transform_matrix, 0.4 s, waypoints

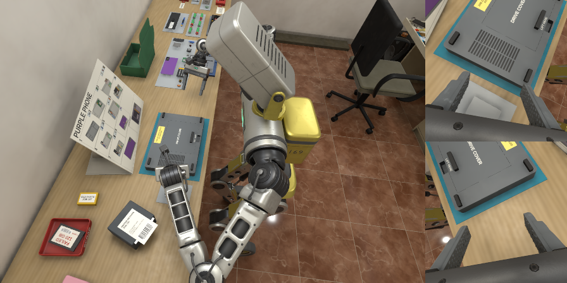R 303 -356 115, 20 54 -82, 94 -34 0, 80. L 344 79 114, 9 -57 -82, -99 -17 0, 75. Base. Camera 236 531 951, -4 -58 -82, -100 -2 6
right matrix: 0.279 0.940 0.198 0.303 0.768 -0.342 0.541 -0.356 0.576 0.001 -0.817 0.115; gripper: 0.080
left matrix: 0.141 -0.986 0.093 0.344 -0.805 -0.169 -0.568 0.079 0.576 0.005 -0.817 0.114; gripper: 0.075
base: 0.000 0.000 0.000

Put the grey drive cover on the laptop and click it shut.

done
